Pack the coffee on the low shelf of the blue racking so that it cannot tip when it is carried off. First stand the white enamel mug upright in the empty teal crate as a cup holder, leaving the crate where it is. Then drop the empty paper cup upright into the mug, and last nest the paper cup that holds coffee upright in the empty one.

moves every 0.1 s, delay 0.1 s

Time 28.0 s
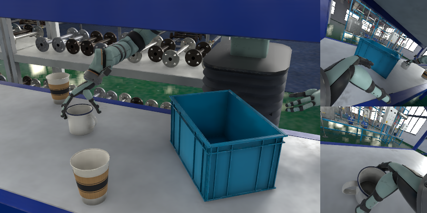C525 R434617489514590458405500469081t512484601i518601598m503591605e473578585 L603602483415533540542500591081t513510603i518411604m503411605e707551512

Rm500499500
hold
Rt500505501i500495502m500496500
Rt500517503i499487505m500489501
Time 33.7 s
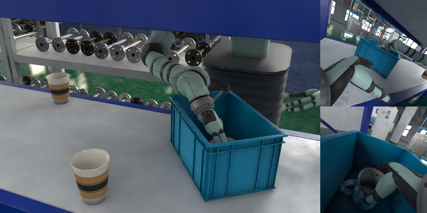C525 R543615432542590495496496400079t512497604i517591601m503587606e494576524 L604602483415533540542500591081t513510603i518411604m503411605e707551512

R499501501500500500500
hold
Rt500516502i498489503m502485501
Rt500506501i499496501m501495501
Rt499500500i500501500m500501500
Rt499500500i499501499m500501499
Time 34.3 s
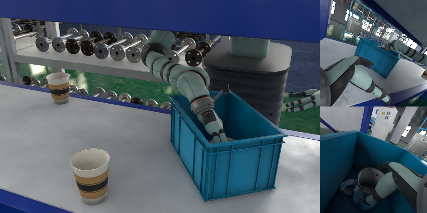C525 R543615432542590494497495400081t513496604i518592601m503588606e494576525 L604602483415533540542500591081t513510603i518411604m503411605e707551512

Rt499499500i499501499m500502499
Rt499498500i499501499m500502499
Rt500494499i499506496m500505497
Rt500485494i499513492m501510494
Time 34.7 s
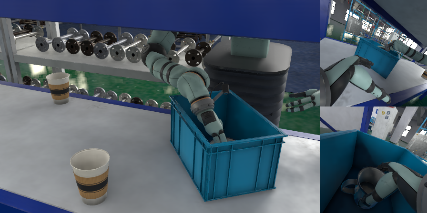C525 R543616432542590494496496400081t512493604i518595599m503591605e494577525 L603602483415533540542500591081t513510603i518411604m503411605e707551512

Rt500485493i500514490m501507495
Rt500490494i500508495m500503498
Rt500498498i500501500
Rt501502501i500496504
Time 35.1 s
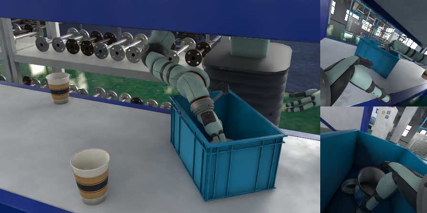C525 R543616432542590495496496400081t512479597i518609590m503598600e494577525 L603602483415533540542500591081t513510603i518411604m503411605e707551512

Ri500495504
Ri500495504
Ri500495504
Rt501501500i500495503
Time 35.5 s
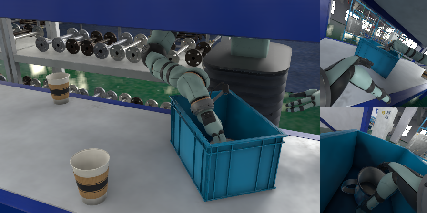C525 R543616432542590495496496400081t513481599i517603595m503597601e494576524 L603602483415533540542500591081t513510603i518411604m503411605e707551512

Rt500501500i500495503
Ri500496503
R500497501
R500489501
